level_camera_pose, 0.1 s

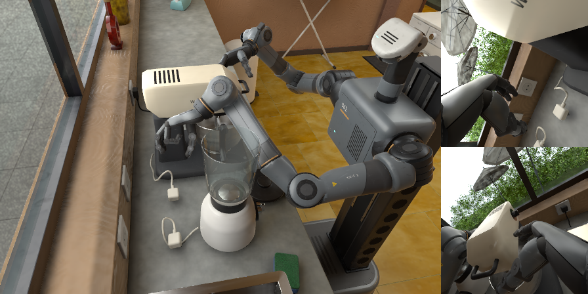R 50 541 982, -2 39 -92, -100 8 5, 96, tips 17 -13 122, 29 106 124, 6 107 125, -18 107 121. L -126 611 662, -17 87 -47, 99 14 -10, 57, tips 17 -10 123, 27 -83 125, 6 -84 124, -13 -40 67. Camera 829, 1 67 74, 100 -1 0
R513635495498539408400508505096t500500500i500500500m500500500r500500500 L469653416483587453599514490057t500500500i500500500m500500500r500500500

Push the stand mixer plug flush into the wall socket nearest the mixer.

L468664414491587451600508497057m500500501
